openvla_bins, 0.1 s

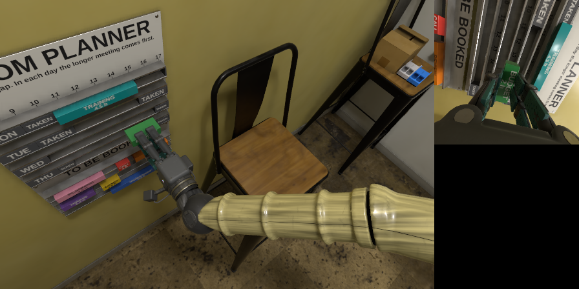R -173 -12 660, -61 -71 37, 11 -53 -84, 25. Base. Camera 1633, 11 -54 -84

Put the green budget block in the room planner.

138 114 119 128 128 128 1 128 128 128
